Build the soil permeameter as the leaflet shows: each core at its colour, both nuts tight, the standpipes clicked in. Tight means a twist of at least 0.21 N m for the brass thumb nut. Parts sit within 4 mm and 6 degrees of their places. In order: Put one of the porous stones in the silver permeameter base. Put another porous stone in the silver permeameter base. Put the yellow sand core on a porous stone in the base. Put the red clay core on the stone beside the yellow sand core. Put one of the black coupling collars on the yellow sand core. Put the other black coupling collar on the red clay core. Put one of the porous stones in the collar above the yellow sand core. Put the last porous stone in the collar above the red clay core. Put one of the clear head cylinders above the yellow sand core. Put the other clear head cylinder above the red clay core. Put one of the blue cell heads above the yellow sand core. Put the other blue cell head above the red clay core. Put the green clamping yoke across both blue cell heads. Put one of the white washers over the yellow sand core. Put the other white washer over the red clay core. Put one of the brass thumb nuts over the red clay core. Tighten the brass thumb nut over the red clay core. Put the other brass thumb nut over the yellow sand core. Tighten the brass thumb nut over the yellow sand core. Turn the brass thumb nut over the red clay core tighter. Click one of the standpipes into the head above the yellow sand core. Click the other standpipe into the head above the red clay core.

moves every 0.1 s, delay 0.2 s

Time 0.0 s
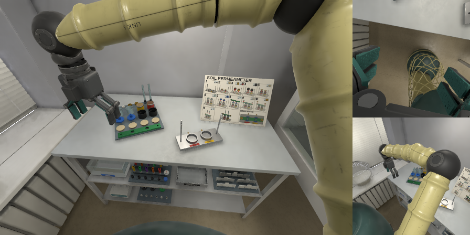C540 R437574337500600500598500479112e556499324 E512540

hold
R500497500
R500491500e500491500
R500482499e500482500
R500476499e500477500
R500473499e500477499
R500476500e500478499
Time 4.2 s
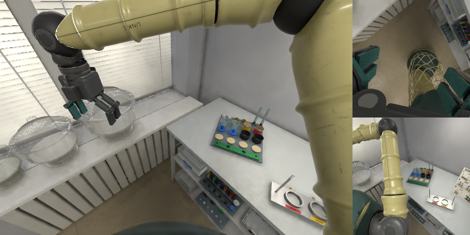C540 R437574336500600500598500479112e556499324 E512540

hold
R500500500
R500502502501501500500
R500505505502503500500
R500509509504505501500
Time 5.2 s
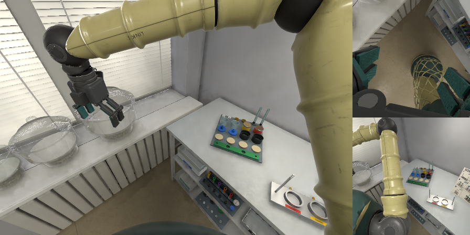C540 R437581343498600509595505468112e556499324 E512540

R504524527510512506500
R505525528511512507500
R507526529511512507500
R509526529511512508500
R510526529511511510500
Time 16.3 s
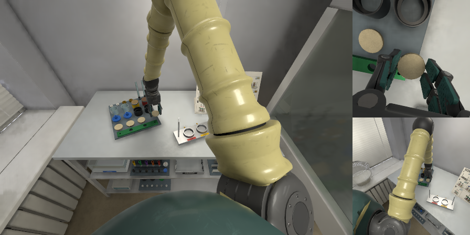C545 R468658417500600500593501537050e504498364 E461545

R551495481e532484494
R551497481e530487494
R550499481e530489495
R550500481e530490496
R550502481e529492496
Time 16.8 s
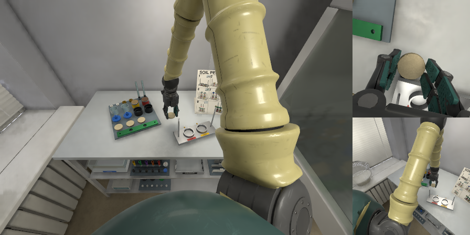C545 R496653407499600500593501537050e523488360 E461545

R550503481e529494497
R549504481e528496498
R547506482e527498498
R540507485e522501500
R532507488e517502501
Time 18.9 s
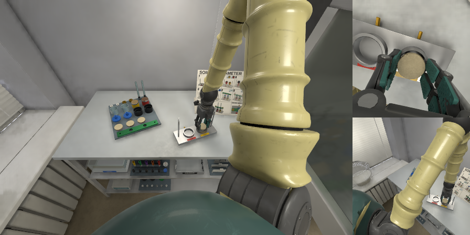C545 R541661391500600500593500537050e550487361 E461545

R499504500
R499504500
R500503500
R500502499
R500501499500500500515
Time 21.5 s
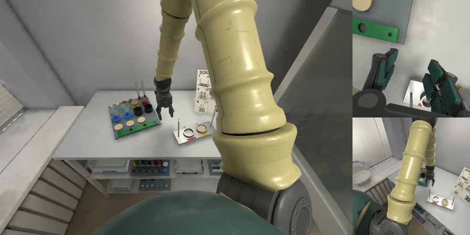C545 R481651404500600500593500536060e511487356 E461545

R448506511
R451507510
R459507509
R466508507
R479507504
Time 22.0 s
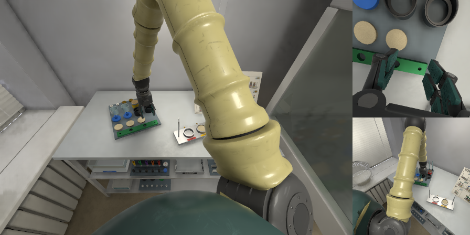C545 R453654410500600500593500536060e494496357 E461545

R489506502
R496503501
hold
hold
hold
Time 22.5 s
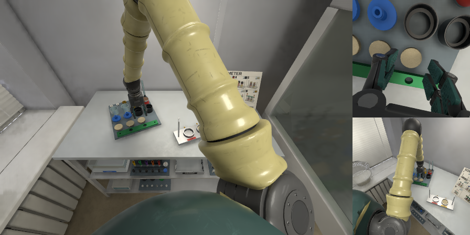C545 R442657413500600500593500536060e486501358 E461545

R500504500
R500509501
R500516501
R500521500
R500520500
R500515500
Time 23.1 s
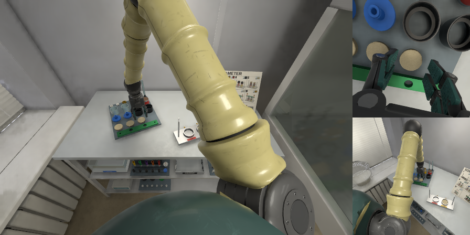C545 R442661413500600500593500536060e485504360 E461545

R500509500
R500506499
hold
hold
R500499499500500500460
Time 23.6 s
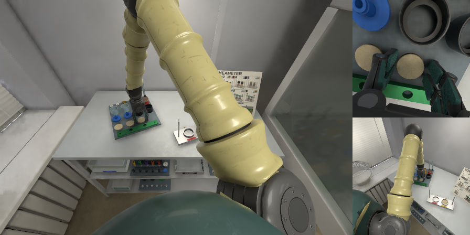C545 R442669413500600500593500536060e483510363 E461545

R500500499500500500460
R500500500500500500460
R500500500500500500490
R500500500500500500490
R500500500500500500490
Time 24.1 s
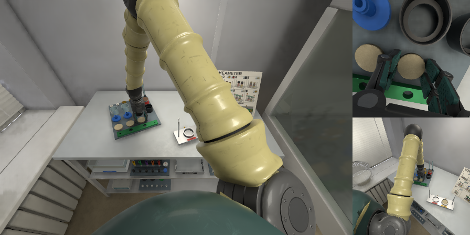C545 R442669413500600500593500536050e483510363 E461545

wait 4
R500494499
R502486499
R510476496
R520469492
R529465488
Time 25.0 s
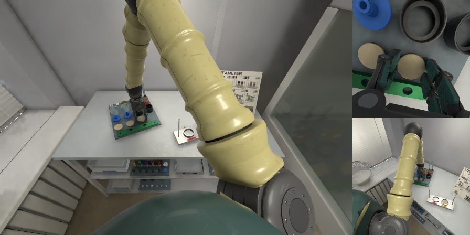C545 R443665412500600500593500536050e484508362 E461545

R534464486
R537465485
R539467485
R540468484
R541469484
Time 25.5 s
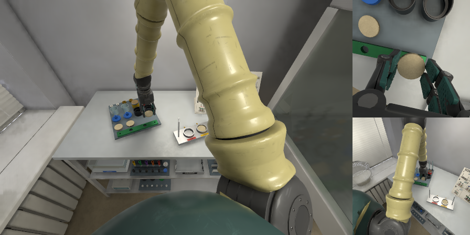C545 R460647406499600500593501536050e498490354 E461545

R542470484
R543472484e538474479
R543474483e538476479
R544475483
R546477483
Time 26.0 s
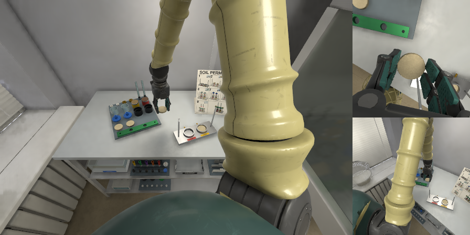C545 R481632398499600500593501536050e518474343 E461545

R547481482
R547488482
R546496483
R540509485
R530522489
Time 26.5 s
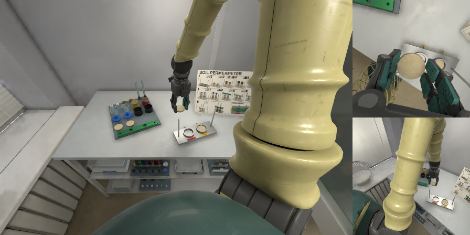C545 R508621388499600500593501536050e539463331 E461545

R518537494
R508547498
R502552499
R500550499
R500542499
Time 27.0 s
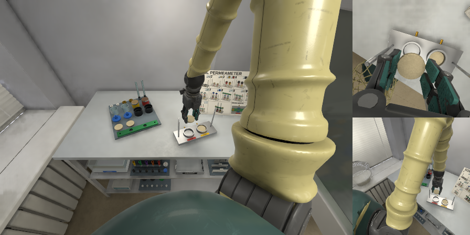C545 R520639384500600499593500536050e541469339 E461545

R500534500501500500500
R500523500
R500515499
R500508499
R500504499
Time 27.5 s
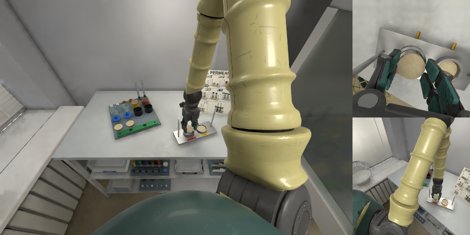C545 R520658384500600500593500536050e532483357 E461545

hold
hold
hold
R500500500
R499503500
R499505500
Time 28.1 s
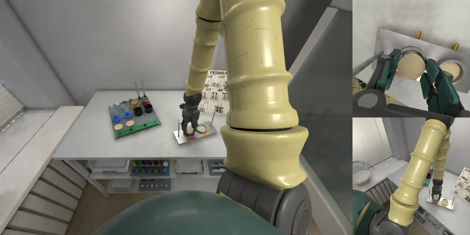C545 R520660384500600500593500536050e531485359 E461545

R499505500
R500505500
R500505499
R500503499
R500501500
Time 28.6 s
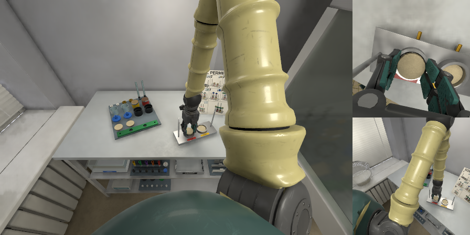C545 R520663384500600500593500536050e530487361 E461545

R500500500500500500515
R499500500500500500510
hold
hold
hold
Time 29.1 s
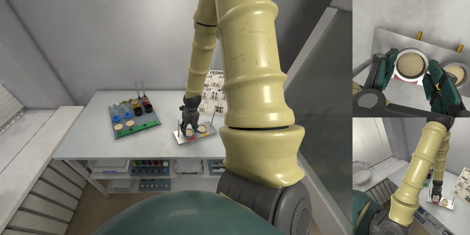C545 R520664384500600500593500536060e529488362 E461545

R500499499
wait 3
R500493500
R500483500
R500468499
R499456498
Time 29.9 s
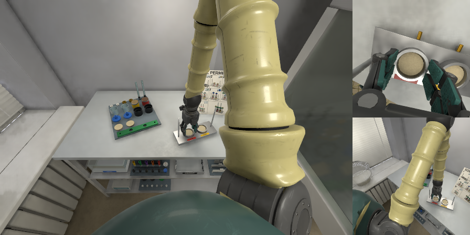C545 R520662384500600500593500536060e530487361 E461545

R499449499
R500447500e525466456
R500449500
R499455500
R494463504
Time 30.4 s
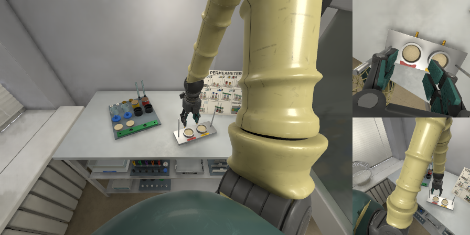C545 R520639384500600501593500536060e540470342 E461545

R486473509499499500500
R474484518
R463493525500499500504
R456500529500499500500
R454504530500499500500
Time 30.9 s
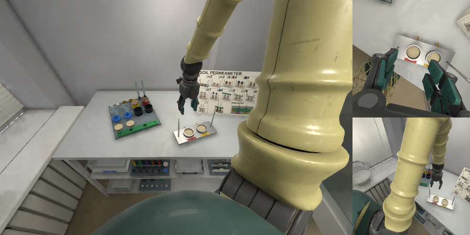C545 R514621388500600500593500537060e543463330 E461545

R455508530500499500497
R457511530500499500500
R456512530501498501500
R456513530e476522525
R456514529501499501500
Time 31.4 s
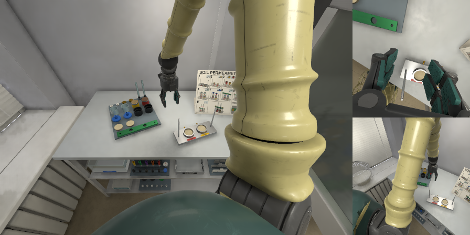C545 R490624404501600499592499538061e527471341 E461545

R456515530500499501500
R456515530500498500500
R457516530
R457517529501499501500
R457518528501499501500
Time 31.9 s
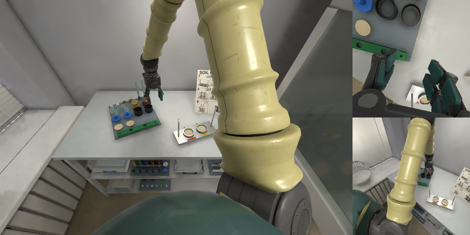C545 R466632420501600499591500541061e511484354 E461545

R458519529501498501500
R458519529
R459520529501499501500
R461520527
R467519523501499500500
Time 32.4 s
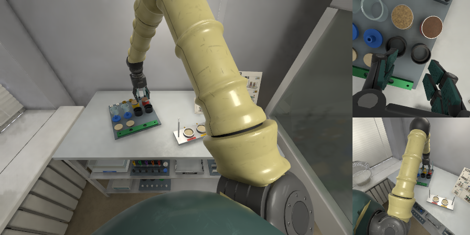C545 R443641436500600499590500543061e496503364 E461545

R473517518
R483513511
R492509506
R498504503
R499500501501500501500
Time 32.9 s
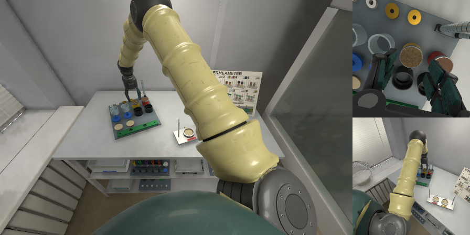C545 R427651446501600499590500544061e484521370 E461545

hold
hold
R500504500
R500509501
R500516501
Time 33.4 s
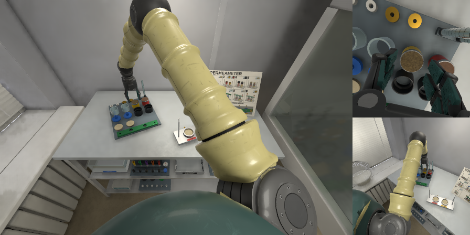C545 R426652447500600500590500544061e484522371 E461545

R500521500
R500520499
R500515500
R500510500
R500506499
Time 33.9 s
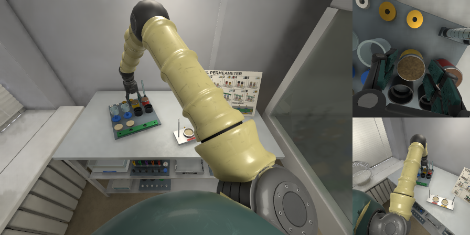C545 R426661448500600500590500544061e482528373 E461545

hold
hold
R500499500501500500460
R500499500500500500460
R500500500500500500460
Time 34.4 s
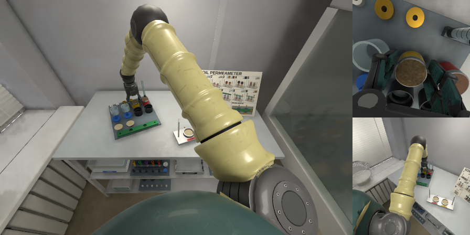C545 R426664448500600500590500544061e482530373 E461545

R500500500500500500460
R500500500500500500490
R500500500500500500490
R500500500500500500490
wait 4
R500493499
R500483499
R502470497
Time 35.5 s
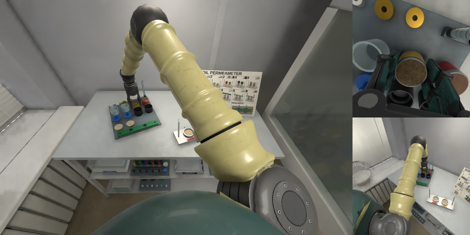C545 R426664448500600500590500544051e482530373 E461545

R506461491
R516462482e518461488
R527470473
R536480468500501500500
R542487467
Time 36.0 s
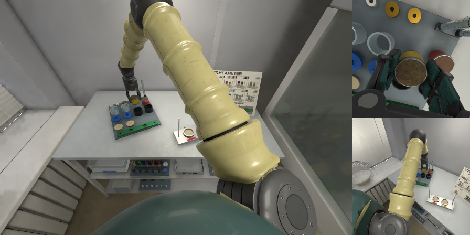C545 R429649444500600500590500544051e487516369 E461545

R545492468499501499500
R547495470499502499500
R548497472
R549499474
R550500475499501500500
